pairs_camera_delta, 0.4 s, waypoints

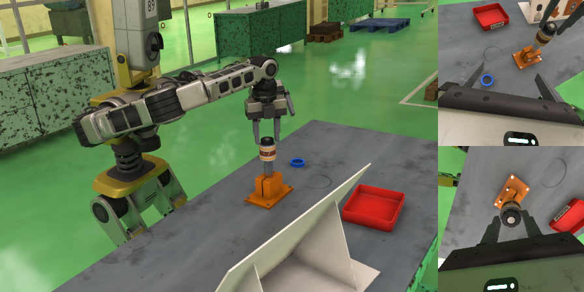R 140 -22 1181, 9 91 41, 99 -14 9, 47. L 186 -102 1346, 26 88 -39, -96 19 -21, 110. Base. Camera 663, -9 -91 -40

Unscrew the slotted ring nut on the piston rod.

R: position x=+0 y=+0 z=+0 rotation rx=+1.4 ry=+14.3 rz=+7.0 | L: position x=+0 y=+0 z=+0 | base forward=+0 left=+0 turn_left=+0.0
